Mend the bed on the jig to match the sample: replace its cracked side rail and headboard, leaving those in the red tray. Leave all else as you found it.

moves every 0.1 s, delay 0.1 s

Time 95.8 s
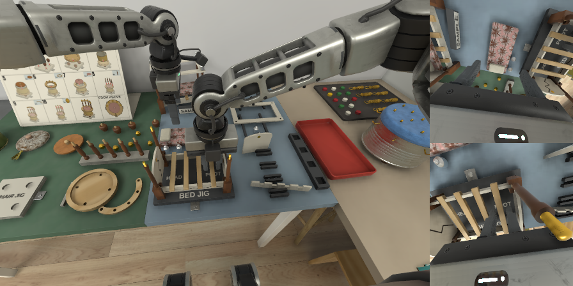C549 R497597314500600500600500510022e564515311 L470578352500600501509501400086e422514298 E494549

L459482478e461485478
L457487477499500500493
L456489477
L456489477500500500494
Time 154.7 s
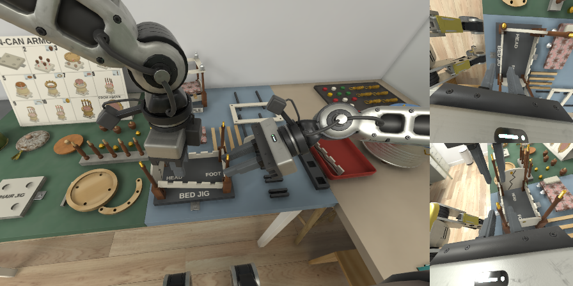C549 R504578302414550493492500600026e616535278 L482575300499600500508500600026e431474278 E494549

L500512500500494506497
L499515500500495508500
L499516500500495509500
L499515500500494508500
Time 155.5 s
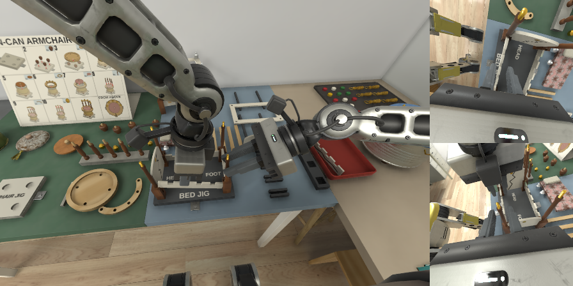C549 R504578302414550493492500600026e616535278 L481586300479598498492500600023e449477282 E494549

L500500500500500500500
hold
L500500500
L497503500
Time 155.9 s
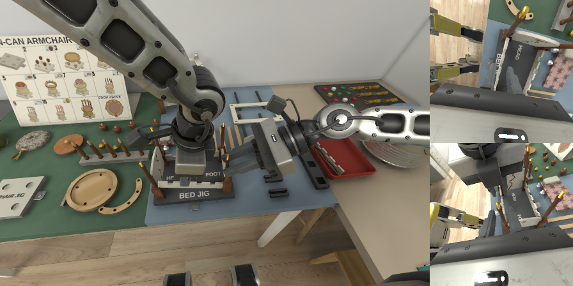C549 R504578302414550493492500600026e616535278 L481586300479598498492500600023e450478282 E494549

L495507500
L492512499
L489515499
L490513499
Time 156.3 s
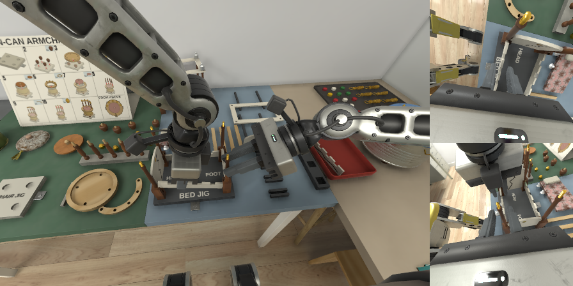C549 R504578302414550493492500600026e616535278 L479590300479598498492500600023e450479283 E494549

L493508499
L497504500
hold
L500500500
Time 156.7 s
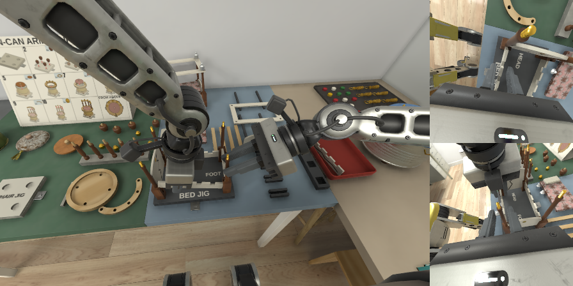C549 R504578302414550493492500600026e616535278 L476593300479598498492500600023e450480284 E494549

R500500500500499500474 L500500500500500500477
hold
L500500500
hold
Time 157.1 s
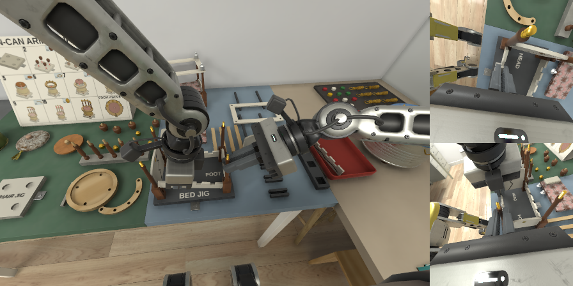C549 R504578302414550492491500600008e616535278 L476593300479598498492500600004e450480284 E494549

R501500500
L500501500
R502499500 L500502500
R503499500 L499504500
R504499501 L499505500
R505499501 L499506500
R506498501 L499507500
R507498501 L499508500
L499509499500499500500
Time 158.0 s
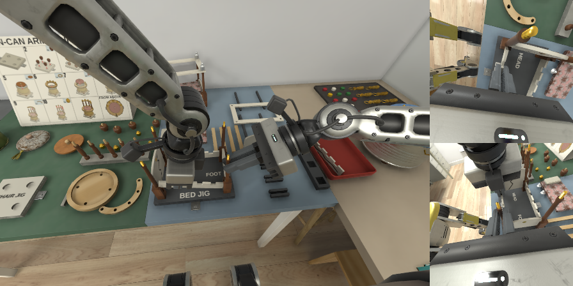C549 R504578302414550492491500600008e616535278 L477593300479598499492500600004e451480285 E494549

R508498502 L498509499500499499500
L498508499500499498500
L498508500500499497500
L499507500500500497500
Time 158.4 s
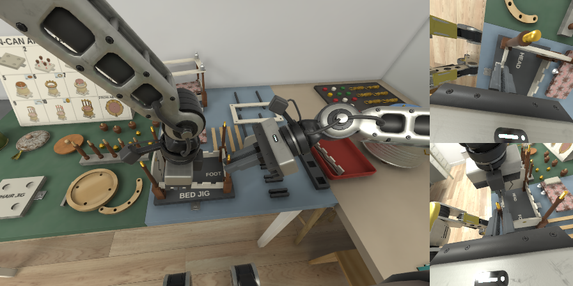C549 R505578302414550492491500600008e616535277 L477595300482598499492500600004e450480285 E494549

L499507499500500496500
L498506499500500495500
L499507499500500495500
L498507499500500496500
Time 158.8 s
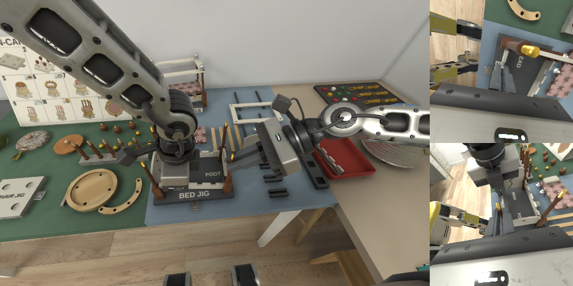C549 R506577303414550492491500600008e617535276 L476595300488599499491500600004e447480285 E494549

R501499501
hold
hold
L499505500
L499503500
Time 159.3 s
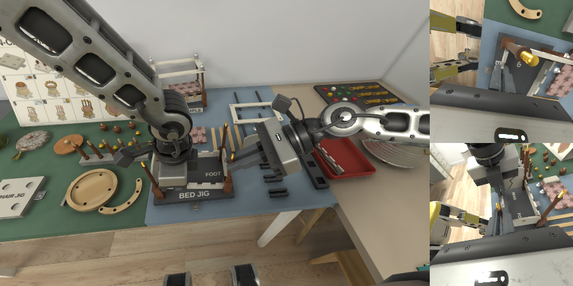C549 R506577303414550492491500600008e617535276 L476595300490600500492499600004e445480285 E494549

L500502500
R501499500500500500518 L500500500500500500522
hold
hold
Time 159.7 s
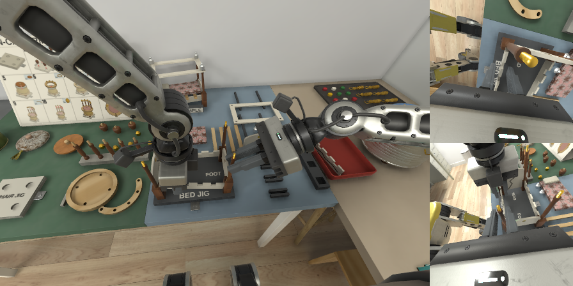C549 R506577303413549492491500600026e617535276 L477595300490600499492500600026e445480285 E494549

hold
L500499500
L501493500500500499500
L502486500500501497500
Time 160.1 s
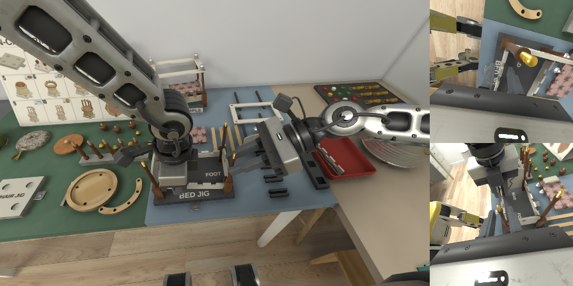C549 R506577303414550492491500600026e617535276 L477595300490600499492500600026e445480285 E494549

L503477500500504494500
L503470500500508493500
L501475500500520495500
L499485500500533498500
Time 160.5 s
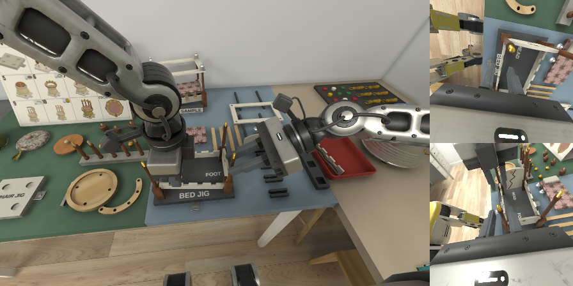C549 R506577303414550492491500600026e617535276 L478584300499600500502500600026e436476281 E494549

L498491499500542499500
L498492499500547500500
L498492500500550500500
L498492500499551500500
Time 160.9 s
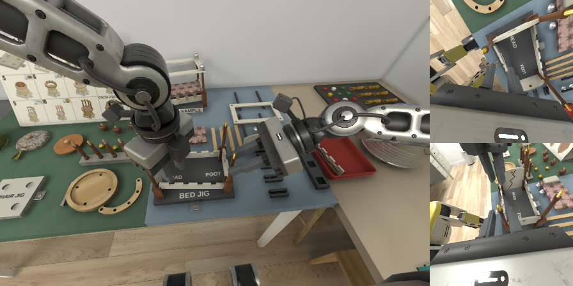C549 R506577303414550492491500600026e617535276 L477580300500600500562500579026e425479281 E494549

L497493500500552500500
L497493500500553500500
L498493500500553500500
L498493500500552500500
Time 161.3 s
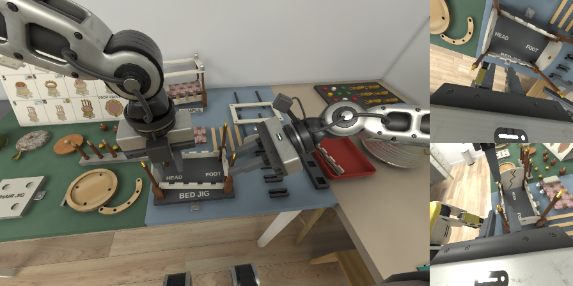C549 R506577303414550492491500600026e617535276 L476576300500600500599500511026e416485283 E494549

L497493500500552500500
L497493500500552500500e490508500
L498493500500551500500
L498493499500550500500
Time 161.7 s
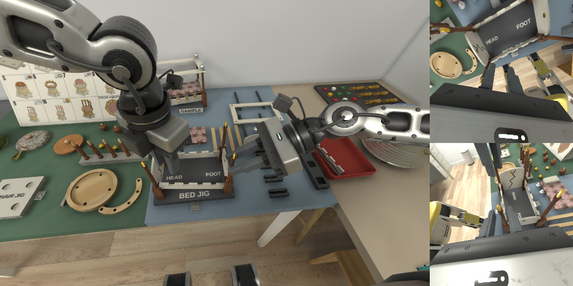C549 R506577303414550492491500600026e617535276 L475573300500600500578500438026e411490283 E494549

L497494500500545500500
L498494500500539500500
R500501500500501498500 L499496500500530500500
R499501500501501495500 L499498500500522499500e495502498
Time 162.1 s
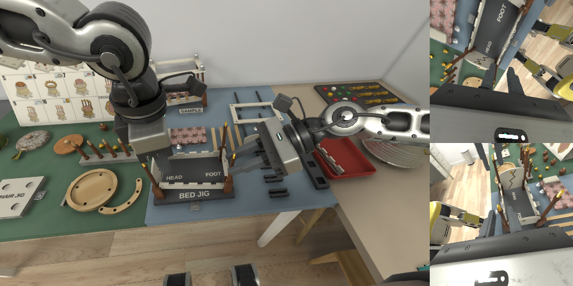C549 R506577303414550492491500600026e617535276 L474570300500600500526500403026e407494284 E494549

R497501499501500491500e493487512 L498499499500513497500
R496502499501499487500 L498500499501506495500
R497503500501500484500 L498502500501502491500
R497503500502500482500 L497503500501500489500
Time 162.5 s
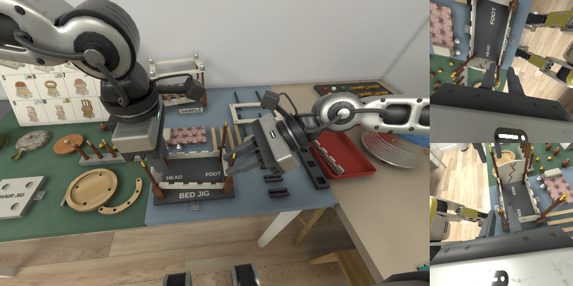C549 R505578302423563493491500600026e615530280 L473570300506600501509500400026e403495282 E494549

R496503500502500482500 L496504500501500487500
R497503500502500482500 L496504499502500485500
R497502500502500482500 L496504499502500483500
R497501499502500482500 L496503500502500483500
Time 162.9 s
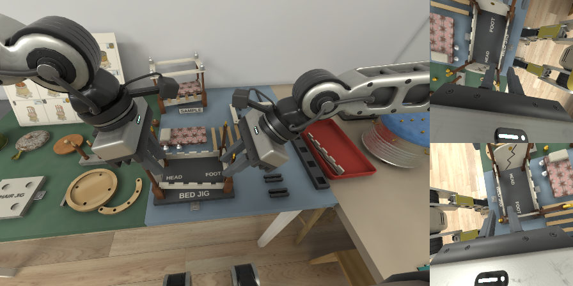C549 R504579302443582495491500600026e606522290 L471571299527596503509500400026e392503276 E494549

R497502499501501482500 L495503500502500483500
R498502500502501482500 L495503499501500483500
R497501500502500482500 L495503499501500483500
R494501499502500482497e459477516 L495503500501500483500
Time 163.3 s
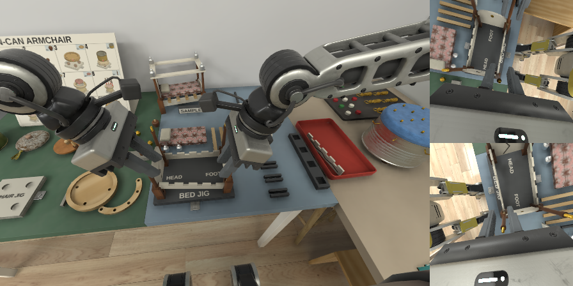C549 R503580302467594497491500600026e593513300 L469573299551586504509500400026e379514265 E494549

R488503499502500483500 L496503500502500483500
R484505498501500483500 L496503499502500483500
R483505498501500485500 L496504499502500484500
R485506498501500488500 L496505500501500485500
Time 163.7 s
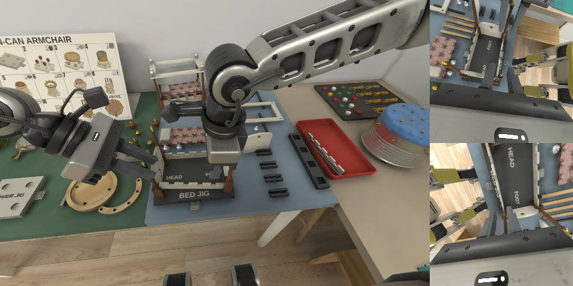C549 R497581302493600499492500600023e573505307 L468574299571570506509500400026e372523253 E494549

R491513499501500492500 L497504500501500486500
R496521499501500496500 L498504500502500487500
R498521500 L499503500502500490500
R499516500 L499502500501500493500
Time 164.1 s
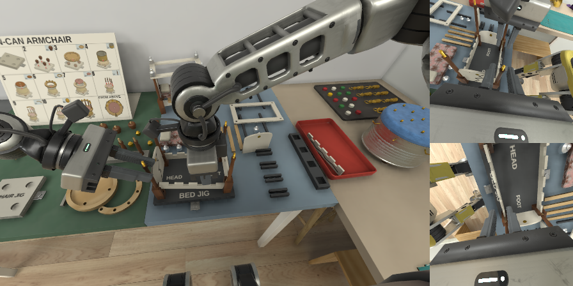C549 R494588301503600500492500600023e559506309 L466576299584554508509500400026e370529246 E494549

R500508500500500500500
L499501500500500499500
R500500500
L500500500
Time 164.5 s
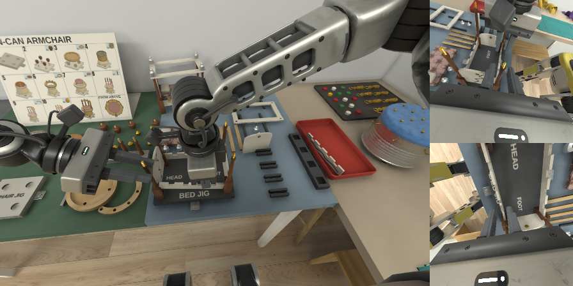C549 R493591301504600500492500600023e558508310 L466576299586550508509500400026e370531245 E494549

R500501500
R500503500
R500507500
R501512500
R501516500
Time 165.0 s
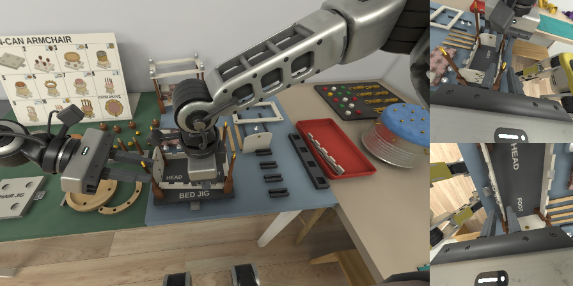C549 R493592301503600500492500600023e557509310 L466576299586550508509500400026e370531245 E494549

R500514500
R500509501
R500505500
hold
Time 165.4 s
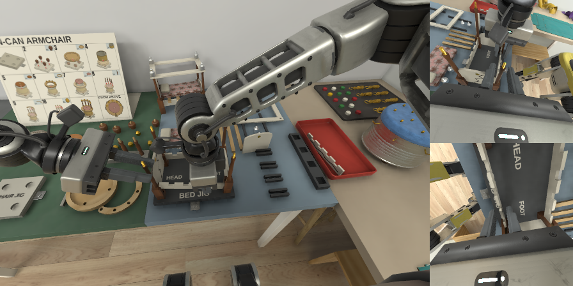C549 R494598301503600500492500600023e556512311 L466576299586550508509500400026e370531245 E494549

hold
R500499500500500500477 L500500500500500500474
hold
hold
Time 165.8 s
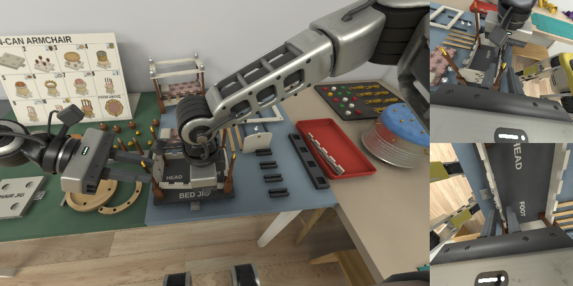C549 R494598301503600500492500600008e556512311 L466576299586550508509500400021e370531245 E494549

hold
hold
R500499501 L500501500
R500498501 L501502500
R500496500 L502503500
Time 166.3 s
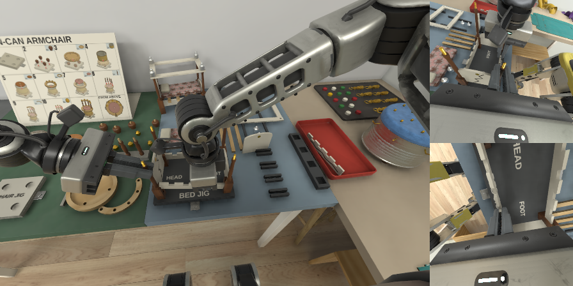C549 R494598301504600500492500600004e556512311 L466576299586550508509500400008e370531245 E494549

R500495500 L503504500
R499494500 L504505500
R499493500 L505506500
R499492500 L506507500
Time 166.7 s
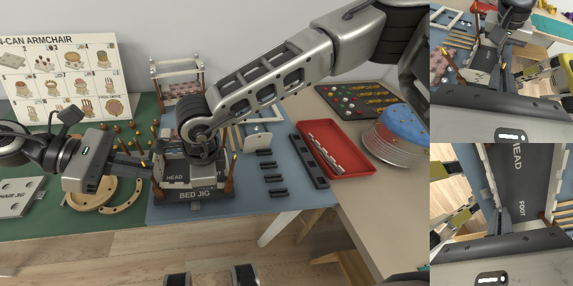C549 R494598301505600500492500600004e556512311 L466576299587549508509500400008e370531245 E494549

R499491500 L507508500
R499491500500499501500
R499493500
R499495500500499499500
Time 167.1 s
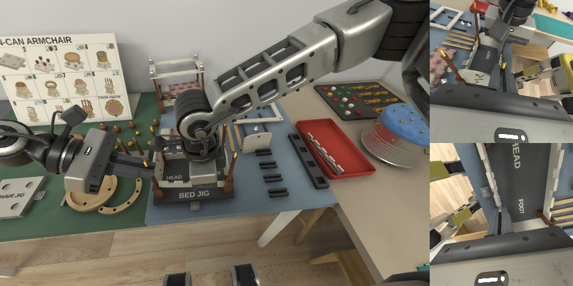C549 R494596302504600501492500600004e556511311 L467577299586550508509500400008e370531246 E494549

R499495500
R499495500500500499500
R499494500
hold
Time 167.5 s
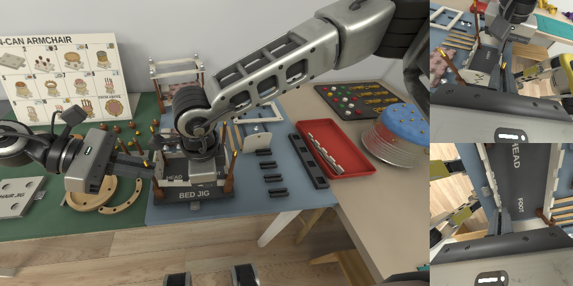C549 R494594302506600501492500600004e556510311 L467577299587550508509500400008e370531246 E494549

hold
hold
R498500501500500500500 L499505500500500500500
R498500500500500499500 L496503499500500499500
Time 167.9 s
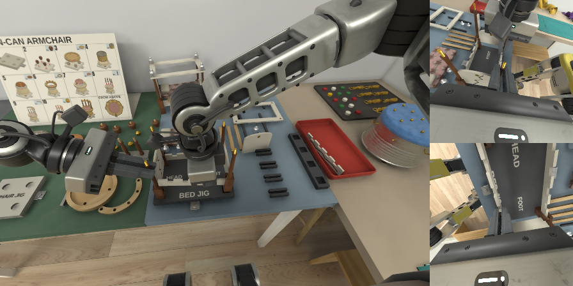C549 R494593302507600501492500600004e556509311 L467577299587549508509500400008e370531246 E494549

L493501499500500498500
R499501500500500499500 L492500499500500499500
R500502500 L494500500
R501503500e498499500 L497500500
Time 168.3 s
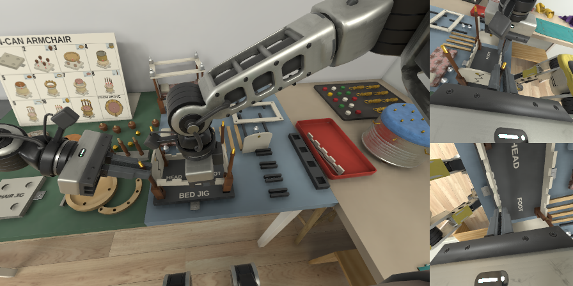C549 R493593302508600501492500600004e555509311 L465576299588546508509500400008e369532243 E494549

R501504500e498498500
R500503500
R500503500
R500503500
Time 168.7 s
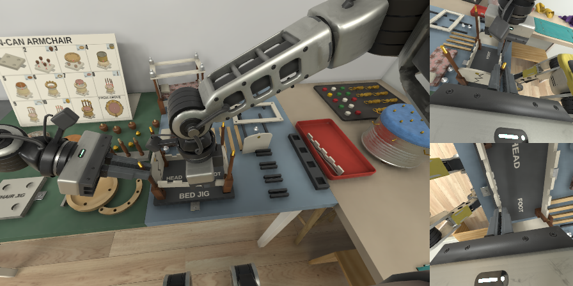C549 R494595302508600501491500600004e554509311 L465577299588546508509500400008e369532243 E494549

hold
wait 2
R500502500
R500504500
R500505500
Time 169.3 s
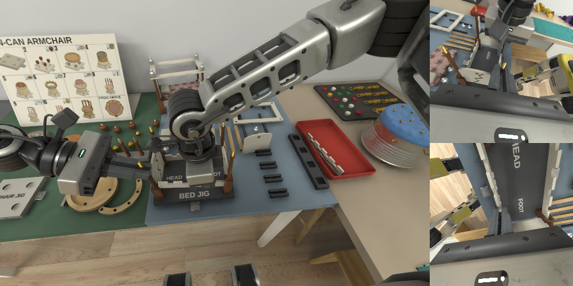C549 R494595301508600501492500600004e554510311 L465577299588546508509500400008e369532243 E494549

R500506500
R500506500
R500504500
hold
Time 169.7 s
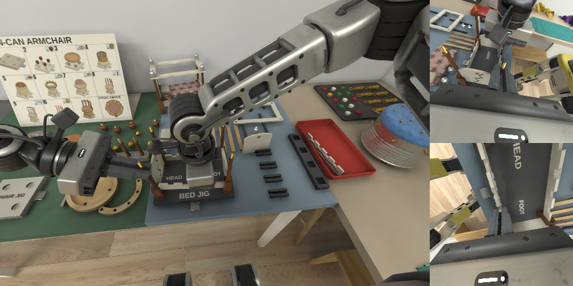C549 R493597301508600501492500600004e553511311 L465577299588546508509500400008e369532243 E494549

hold
hold
R500502500
R501504500
R501504500
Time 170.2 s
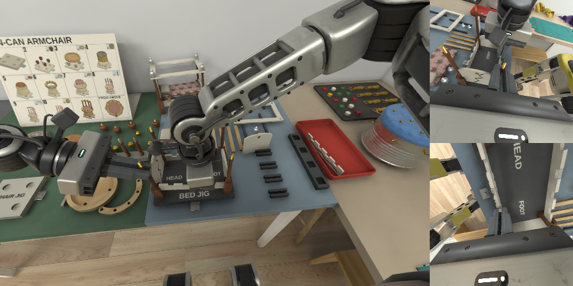C549 R493598301508600501492500600004e553511311 L465577299588546508509500400008e369532243 E494549

R501505500
R501507500
R502508500
R502509500
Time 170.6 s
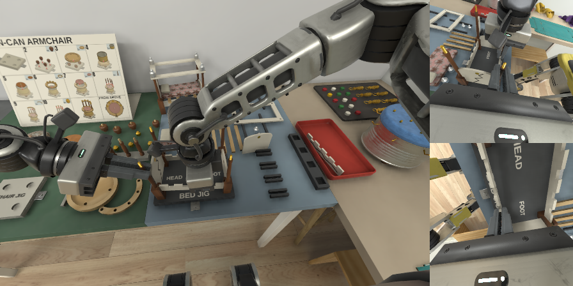C549 R493599302508600501492499600004e552512311 L465577299588546508509500400008e369532243 E494549

R502510500
R502509500
hold
hold
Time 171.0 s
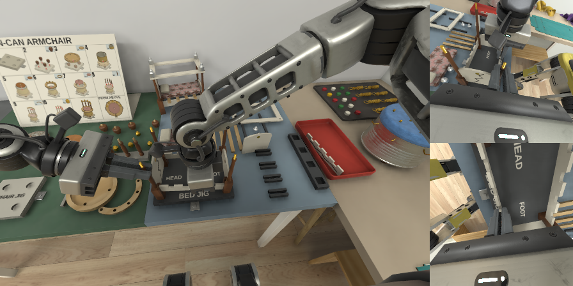C549 R493600302507600501491499600004e553513312 L465577299588548508509500400008e369532244 E494549

R501505500 L497500500
R501503500 L498500500
R501502500 L499500500
R501500500499500499518 L500500500500500500518
hold
R500500500500500500500 L500500500
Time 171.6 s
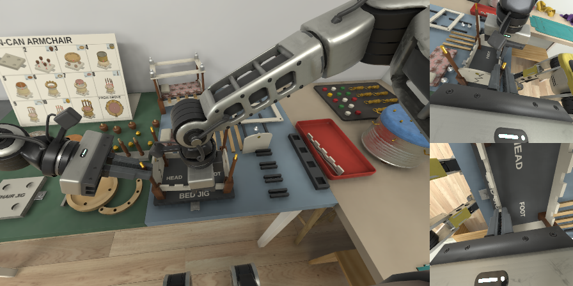C549 R494600302507600501491500600013e553512312 L465577299588547508509500400014e369532244 E494549

hold
R500499500 L500500500
R500494500 L497499500
R499487500500500501500 L492497499
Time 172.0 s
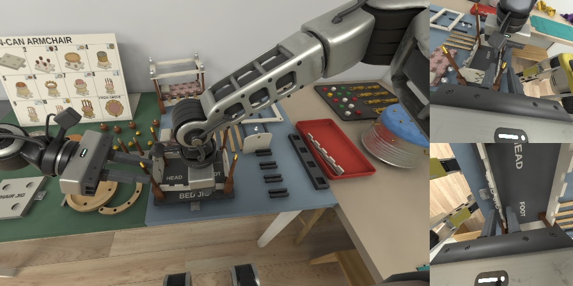C549 R494600301507600501491500600022e553512311 L465577299588548508509500400026e369532244 E494549

R499475500500500503500 L484493498500500501500
R498465500500501504500 L477491498
R494462502499506504500 L475490498500500502500
R489465504499514503500 L476490497
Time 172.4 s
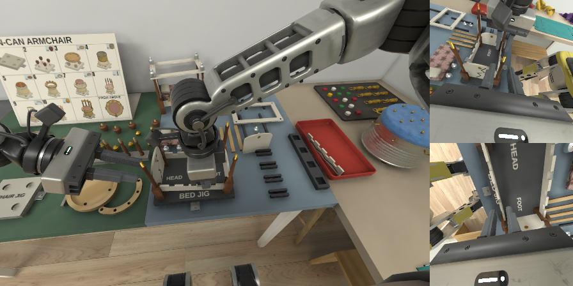C549 R493589302503600501492499600022e558507310 L459574298587548508509501400026e368531238 E494549

R481475508500526502500 L482493498
R473485511500537501500e477488496 L489496499
R468491514500544500500 L495498500
R466493514500548500500
